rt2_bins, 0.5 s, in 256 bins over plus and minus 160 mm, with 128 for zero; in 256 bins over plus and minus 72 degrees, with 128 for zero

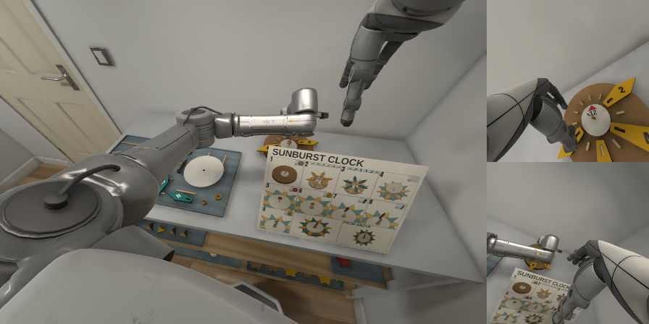R 448 2 1325, 0 0 -100, 100 0 0, 104, tips 9 -10 133, 25 112 135, 7 113 135, -11 113 131. L 756 134 970, -5 8 -100, -90 -44 1, 22, tips 15 -24 123, 17 -77 123, 7 -47 74, -11 -45 66. Base. Head 26 49. Camera 126 35 1479, 59 29 -76, 44 -90 0

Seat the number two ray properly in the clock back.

0 128 127 128 128 128 128 0 128 128 128 128 128 128 128 128 128 128 128 128 175 67 90 122 124 98 198 128 128 128 128 128 128 128 128 131 128 129 130 128 128 128 128 128
